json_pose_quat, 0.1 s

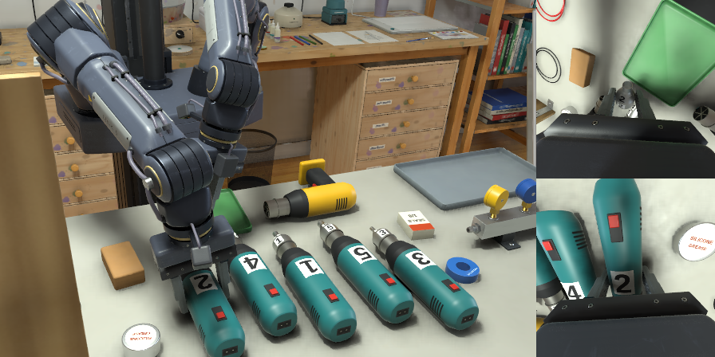R 671 -199 26, 1 13 -99, -15 -98 -13, 55. L 515 -133 79, 0 -30 -95, -21 93 -29, 35. Camera 1245 -460 574, -74 47 -48, 52 85 4
{"right": {"position": [0.671, -0.199, 0.026], "rotation": [0.065, -0.995, 0.073, 0.001], "gripper": 0.055}, "left": {"position": [0.515, -0.133, 0.079], "rotation": [0.018, 0.106, -0.983, 0.149], "gripper": 0.035}}

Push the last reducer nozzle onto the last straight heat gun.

{"right": {"position": [0.672, -0.199, 0.025], "rotation": [0.065, -0.995, 0.074, -0.001], "gripper": 0.040}, "left": {"position": [0.525, -0.133, 0.077], "rotation": [-0.078, 0.022, -0.990, 0.114], "gripper": 0.020}}
